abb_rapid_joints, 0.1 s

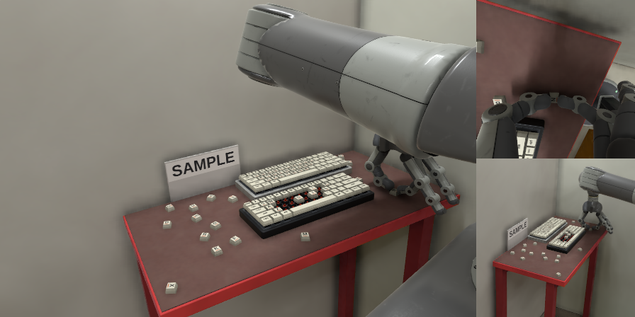R joints 3 80 -74 93 52 88 63, 446 -436 9, -5 0 -100, -100 2 5, 9, tips 0 -20 158, 30 115 165, 0 13 160, -30 117 164. Torso joints 744. Camera 44 319 443, 75 -55 -38, -61 -79 -8
MoveAbsJ [2.5,79.7,-74.2,93.4,51.9,87.6,63.3], vmax, fine, tool0;
g_MoveTo 9.2;
Set_thumb [0.0,-19.8,157.9];
Set_index [30.3,115.0,164.6];
Set_middle [0.0,12.8,159.9];
Set_ring [-30.3,116.7,164.0];
Set_torso [743.7];

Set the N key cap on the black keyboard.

g_MoveTo 0.0;
Set_thumb [0.0,-18.0,157.4];
Set_index [30.3,111.3,167.2];
Set_middle [0.0,9.6,158.5];
Set_ring [-30.3,116.7,163.7];
